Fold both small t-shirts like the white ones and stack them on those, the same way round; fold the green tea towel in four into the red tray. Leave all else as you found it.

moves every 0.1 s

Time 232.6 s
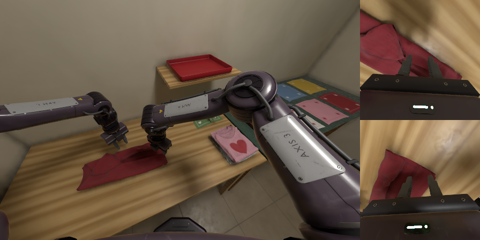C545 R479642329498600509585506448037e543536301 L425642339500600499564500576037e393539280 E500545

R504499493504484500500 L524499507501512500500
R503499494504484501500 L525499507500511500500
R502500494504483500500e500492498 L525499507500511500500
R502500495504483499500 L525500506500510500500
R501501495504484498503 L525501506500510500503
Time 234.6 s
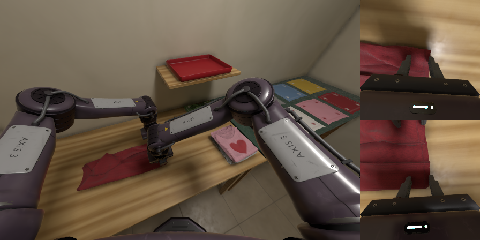C545 R478653323491597524593500536041e545541302 L465653351500600500593500536040e424546301 E500545

hold
R502499500 L501498499
R503499500 L502498499
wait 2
L500499499
hold
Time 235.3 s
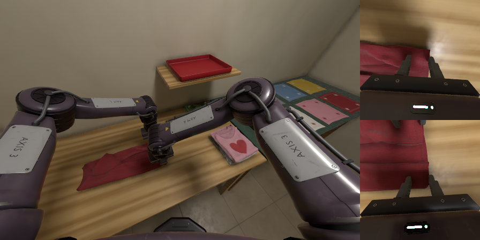C545 R479653323491597524593500536041e545541302 L465653351500600500593500536040e424546301 E500545

R500501499 L500501499
R499506499e499510501 L499506498
R498509499e498514501 L499509498
R498509498e500514501 L499510499
R499508498e499512501 L500508499
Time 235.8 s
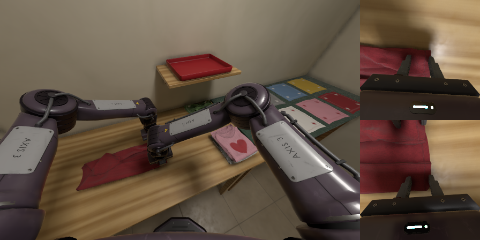C545 R478656323491597524593500536041e545545302 L465656351500600500593500536040e424547301 E500545

R500506499e500510501 L501505498
R501503499e499504500 L501504498
R501503499e499503500
hold
hold
R501503499500500500496 L501503498500500500496
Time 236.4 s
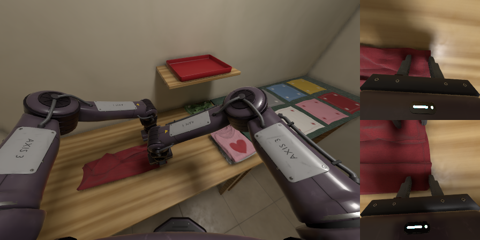C545 R477657324491597524593500536041e545547303 L465657352500600500593500536040e425549302 E500545

hold
R501503499500500500496
hold
hold
hold
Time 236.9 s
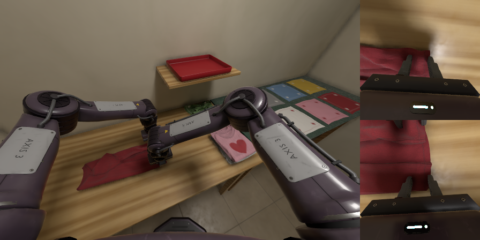C545 R477657324490597524593500536037e545547303 L465657352500600501593500536037e424549302 E500545

R501503499500500500490 L500503498499500500492
hold
hold
hold
R502503499500500499496
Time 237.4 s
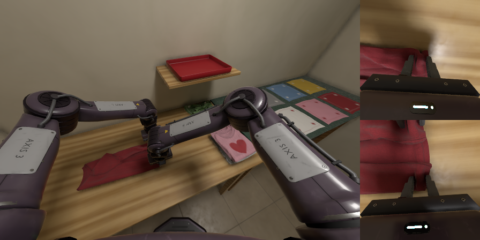C545 R477657324490596524593501536028e545547303 L465657352500600500593500536029e424549302 E500545

hold
R502503499500500500494 L500503498500500501492
hold
hold
hold
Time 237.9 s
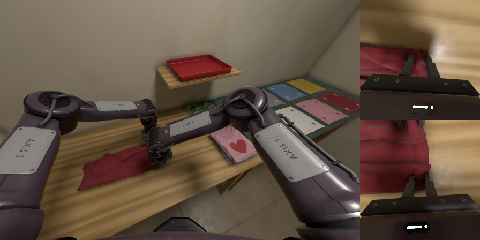C545 R477657324490596525593500536022e545547303 L465657352500600500593500536028e425548302 E500545

L500503498500500500504
hold
R502503499499500499492 L499503498499500500493
hold
L500503498500500500492
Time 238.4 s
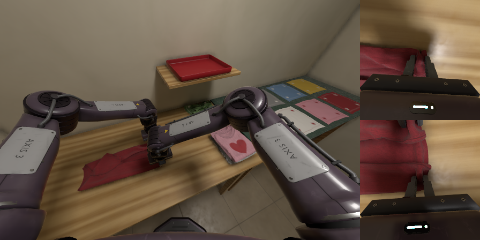C545 R477657324491597524593500536016e545547303 L465657352500600500593500536023e425549302 E500545

hold
hold
hold
R501503499500500500492 L499503498499500501492
R501503498500500500492 L499503498499500501492
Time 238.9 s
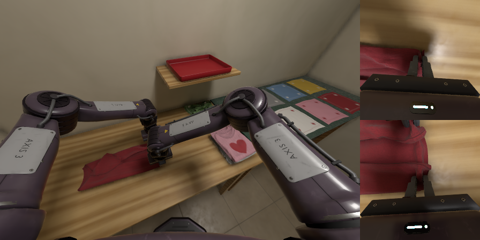C545 R477657324491597524593500536015e545547303 L465657352501600501593499536009e424548302 E500545

R502503498500500500492
hold
R502503499500499500495
hold
hold
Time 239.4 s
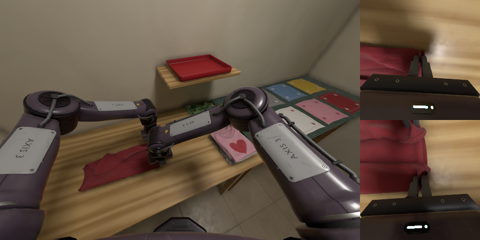C545 R477657324490596524593500536007e545547303 L465657352500600500593500536007e425549302 E500545

L500503498
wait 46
R504497498 L503498497
R508493497 L507493496
R515492496 L515491495
R522493493 L522492494501500500495
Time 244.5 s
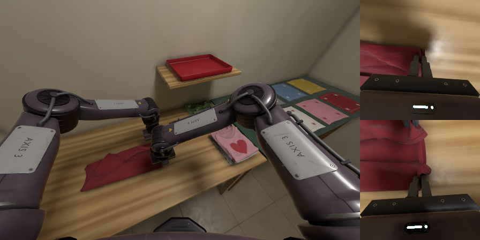C545 R482654322490597524593500536007e549545303 L469655350500600500593500536006e426547301 E500545

R527496493 L526495493
R528498493 L528498493
R528499495 L528500494
R527500497 L527500496
R527500499 L527499499
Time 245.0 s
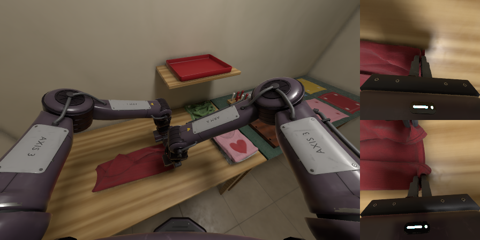C545 R496654320490597524593501536007e561542303 L484654347500600500593500536004e433548303 E500545

R527499501500500499500 L526499501e526503504
R527500503 L526499503e528503503
R525500505e519495497 L525499504
R522500505 L522500505
R518499505e519502497 L519499505
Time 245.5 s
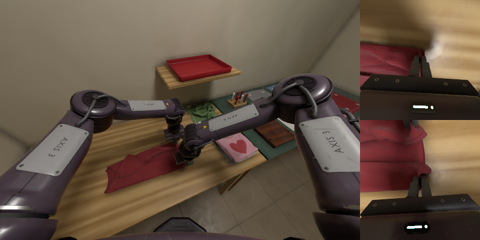C545 R510654322491597524593500536007e572539302 L497654350500600500593500536004e447550305 E500545

R514500504e519507497 L514500503
R510500503e513508498 L509499502
R505499501 L504499501
hold
L499500498
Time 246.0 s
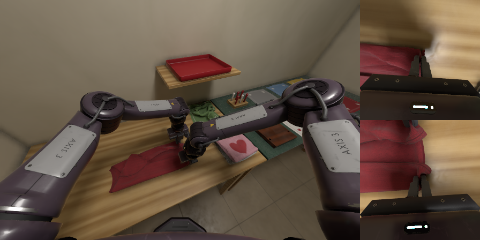C545 R513654324491597524593500536007e579541301 L500654351500600500593500536004e452551304 E500545

hold
hold
hold
R499500499 L499500499
L498500499
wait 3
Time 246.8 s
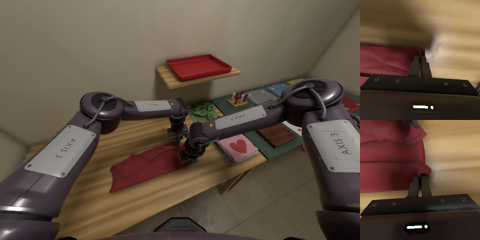C545 R513654324491597524593500536007e578541301 L500654351500600500593500536004e452551304 E500545

R498493498 L498493498
R496486497 L496486497
R493479496 L492479496
R489475495 L489474494
R487473494 L487472493
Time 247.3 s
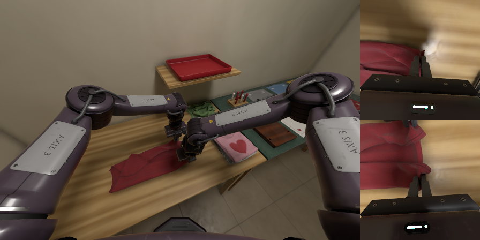C545 R510646323491597524593500536007e578537300 L497646350500600501593500536004e446546304 E500545

R485474493 L486474493
R483475493 L484476493
R482477492 L483477493
R480480491 L481480492
R479483491e482490500 L480483491
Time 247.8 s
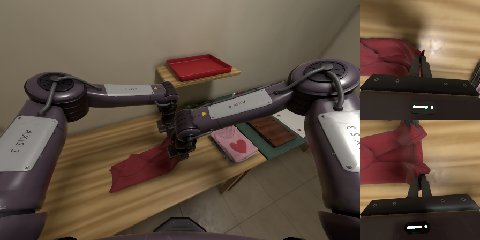C545 R501633319491597524593500536007e572530300 L489633347500600501593500536004e434537302 E500545

R480486491 L480486491
R482489492 L482489492
R486492493 L487492494
R491495495 L491495495
R496498497 L496497497
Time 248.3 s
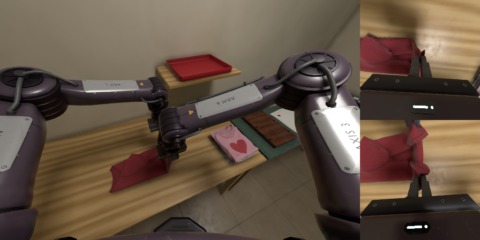C545 R492627316491597524593500536007e565527300 L480628344500600500593500536004e425534299 E500545

R499499498 L499498498
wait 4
L501500499
hold
L501499499
hold
hold
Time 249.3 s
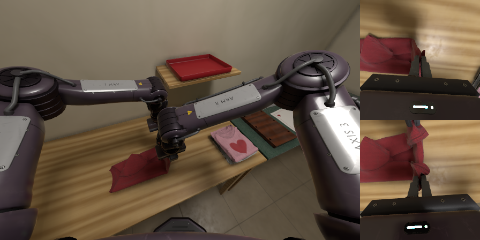C545 R492627315491597524593500536007e564527300 L480628343500600500593500536004e425534299 E500545

hold
B499503500
B495513500
B490526500
B485538500
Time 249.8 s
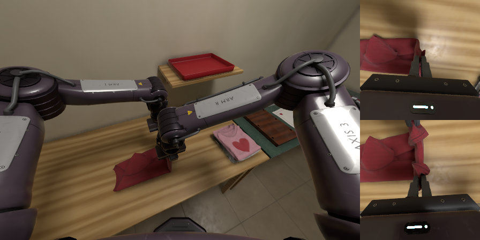C545 R491627315490597524593500536007e564527300 L479628343499600500593501536004e425533299 E500545

L494499497500500499500 B481547500
R496499498 Le507498502 B479552500
B479553500
B481549500
B483542500
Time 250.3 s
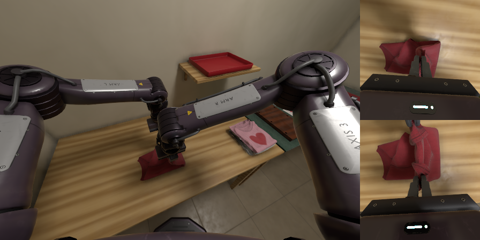C545 R492627316491597524593499536007e567527301 L480628344500600500593500536004e429533301 E500545

B487532500
B492520500
hold
hold
hold
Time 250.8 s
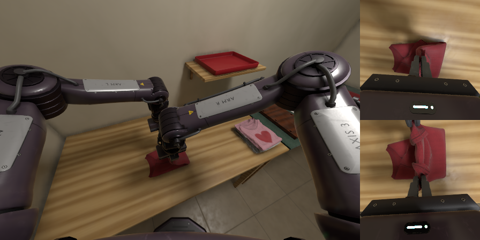C545 R493628316491597524593500536007e565527300 L481628344500600500593500536004e426533299 E500545

hold
R497499497500500500500
hold
hold
hold
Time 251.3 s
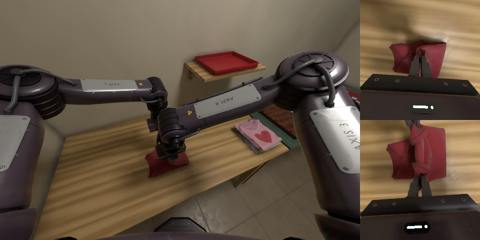C545 R492628315491597524593500536007e565527300 L480628344500600500593500536004e426533299 E500545

hold
L501499499
hold
hold
R497501498 L498502498
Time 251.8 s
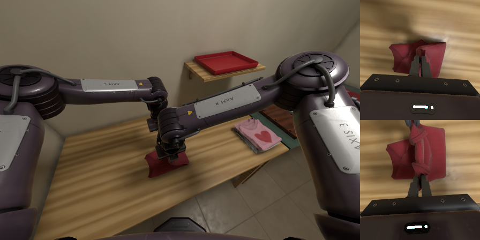C545 R492628315491597524593500536007e564527300 L480628343500600500593500536004e426533299 E500545

R494505496501500499500 L495506496501500499500
R491510495501500497500 L492511494501500497500
R488515494502500496500 L488514494501500496500
R486517494502500496500 L487517494502500496500
R487518494502500496500 L488518493502500497500
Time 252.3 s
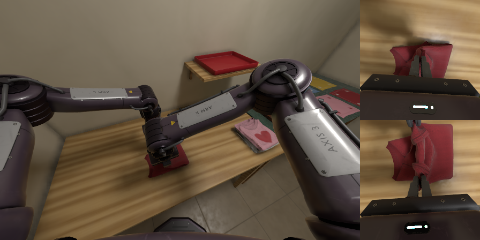C545 R486635313497596526593494536007e553531301 L474636341506600502593494536004e418537297 E500545

R490518494502500496500 L491519494501500496500
R492520494502500496500 L493520495501500496500
R492520495502500496500 L493520495502500496500
R493521496501500497500 L494520495502500496500
R495519496501500497500 L495519496502500497500
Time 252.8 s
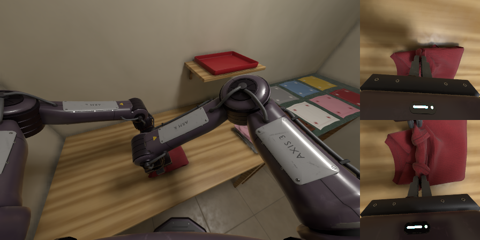C545 R481647311504596529592486536007e540539300 L470647339513599505592486536004e410543294 E500545

R498517497501500498500e490521500 L497517497501500498500
R499513497501500498500e496520501 L499513498501500498500
R500509498501500499500 L500510499
R500505498 L500505499501500499500
hold
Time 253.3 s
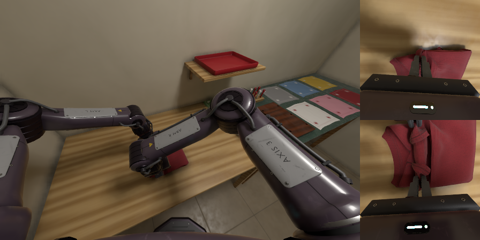C545 R480653310506595530592483535007e536546300 L469653338516598506592483535004e407548293 E500545

hold
hold
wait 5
R502500499
hold
hold
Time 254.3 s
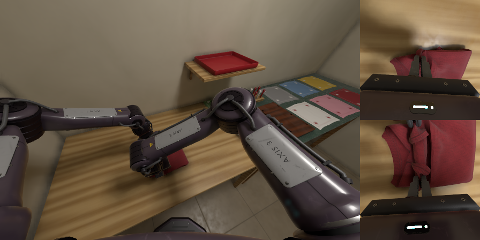C545 R480653310506595530592483535007e536546300 L469653338516598506592483536004e407548293 E500545

hold
R499500498 L499500498500500501500
R497500498499500502523 L497500498499500502526
R498500498498500504500 L498500498498500504500
R501500499498500506540 L500500499498500506540
R502500499497500508540 L502500499498500508540
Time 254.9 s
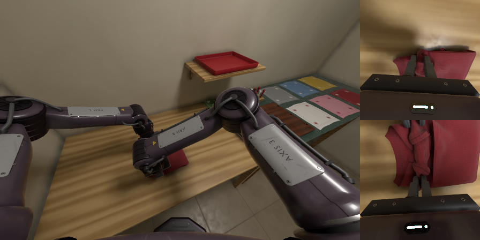C545 R479653310501596528593489536013e540546301 L468654338511599504593489536026e411547295 E500545

R502500500497500508540 L502500500497500508530
R502500500498500506529 L502500499497500506500
R502500499498500505500 L502500499498500505500
hold
hold
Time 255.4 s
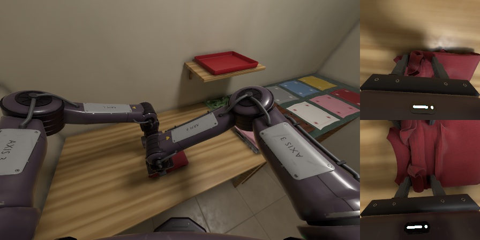C545 R480653310491597524593500536047e548547303 L469654338500600500593500536056e418547299 E500545

hold
hold
hold
hold
hold
hold
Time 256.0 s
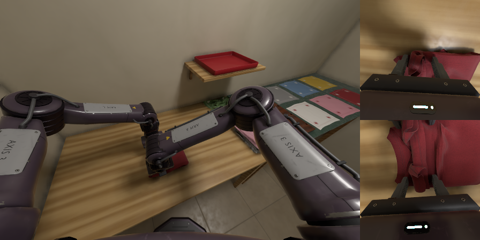C545 R480653310491597524593500536056e548547303 L469654338500600500593500536056e418547299 E500545

hold
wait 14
R493501496 L493500496e499497499
R486502493 L486501493e492497496
R482501491 L481501492
R480500491 L479501491
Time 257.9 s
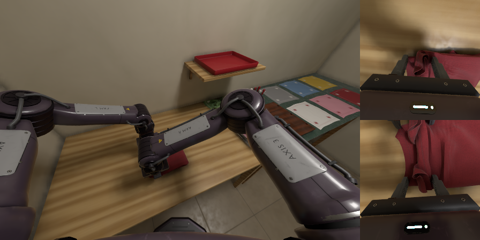C545 R473654307491597524593500536057e543548302 L462654336500600500593500536056e414545297 E500545

R479501491 L480500491
R480500491e483510496 L481500490
R480499491e486514496 L480500491
R481499491e484511494 L480499491
R482498492e486506495 L482497492
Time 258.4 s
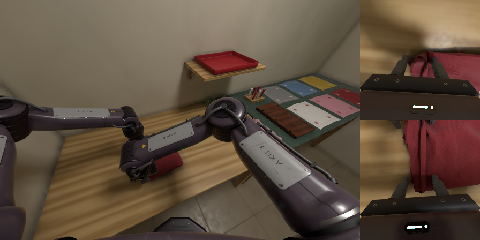C545 R462654303491597524593500536057e533553299 L451654331500600500593500536056e404544291 E500545

R485496492 L485496493
R490491494 L490491494
R496485497 L495485497
R504481501 L504481500
R511481503 L511481503
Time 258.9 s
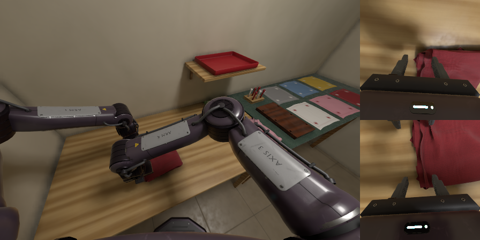C545 R459647302491597524593500536057e531552299 L448648330500600500593500536056e400541287 E500545

R516484505 L517484505
R518489506 L518489506
R512494504 L512494503
hold
hold
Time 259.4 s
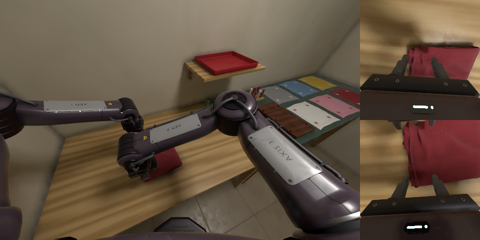C545 R464643304491597524593500536057e537548300 L453644332500600500593500536056e403540290 E500545

hold
hold
Re502507501
Re504514502
Re505518501 Le501502501
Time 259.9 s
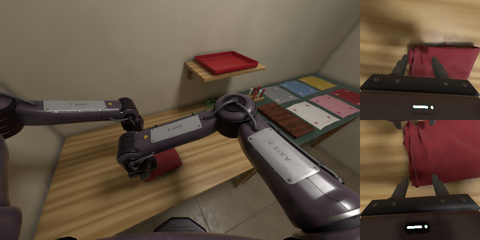C545 R464643304491597524593500536057e538551301 L453644332500600500593500536056e404539290 E500545

R501502498501499499500 L500501498
R500505497502499498500 L498504496501499498500e497502498
R499509495503498497500 L497509493502498496500e490504493
R499512493504497496500 L496512491503497495500
R499512493504497496500 L496513490502497495500
